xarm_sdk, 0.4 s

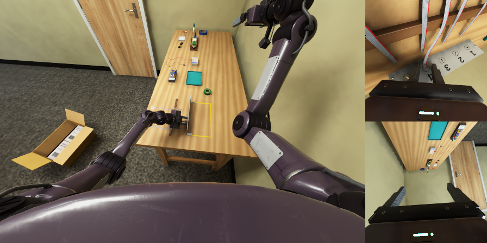R 746 -288 528, 86 7 -50, -5 100 4, 110. L 590 -28 34, 32 -70 -64, 84 -10 53, 28. Camera 128 -2 729, 55 -1 -84, -1 -100 0
right.set_servo_cartesian([746.2, -287.7, 527.6, 175.3, 59.8, 179.0])
right.set_gripper_position(850)
left.set_servo_cartesian([590.2, -27.5, 33.7, 140.5, 33.6, 58.4])
left.set_gripper_position(219)

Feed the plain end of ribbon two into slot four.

right.set_servo_cartesian([746.2, -287.7, 527.7, 175.3, 59.8, 179.0])
left.set_servo_cartesian([594.2, -17.2, 33.6, 151.8, 27.6, 63.4])
